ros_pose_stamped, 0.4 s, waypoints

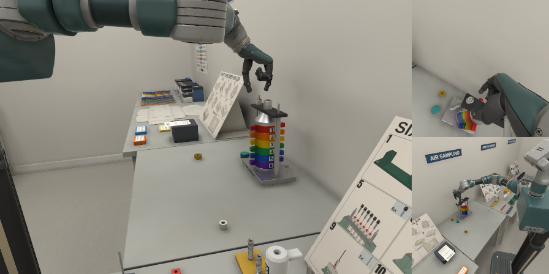R 633 -246 264, 0 0 -100, 88 -48 0, 24, tips 15 19 125, 15 74 125, 7 43 74, -10 41 66, -21 39 59. Base. Camera -11 -833 388, 56 77 -31, 80 -60 -5
pose: {position: {x: 0.6333, y: -0.2455, z: 0.2641}, orientation: {x: -0.860, y: -0.510, z: -0.003, w: 0.001}}
gripper: {position: 0.0242}
thumb: {thumb_x: 0.0148, thumb_y: 0.0195, thumb_z: 0.1246}
index: {index_x: 0.0150, index_y: 0.0738, index_z: 0.1252}
middle: {middle_x: 0.0067, middle_y: 0.0434, middle_z: 0.0740}
ring: {ring_x: -0.0096, ring_y: 0.0406, ring_z: 0.0659}
little: {little_x: -0.0213, little_y: 0.0394, little_z: 0.0595}
base: {forward: 0.0000, left: 0.0000, turn_left: 0.000}

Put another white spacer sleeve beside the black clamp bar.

pose: {position: {x: 0.5452, y: -0.2772, z: 0.2523}, orientation: {x: -0.933, y: -0.361, z: -0.001, w: -0.001}}
thumb: {thumb_x: 0.0148, thumb_y: 0.0192, thumb_z: 0.1246}
index: {index_x: 0.0146, index_y: 0.0743, index_z: 0.1251}
middle: {middle_x: 0.0066, middle_y: 0.0434, middle_z: 0.0742}
ring: {ring_x: -0.0097, ring_y: 0.0406, ring_z: 0.0654}
little: {little_x: -0.0211, little_y: 0.0394, little_z: 0.0596}
base: {forward: -0.0001, left: 0.0000, turn_left: 0.000}
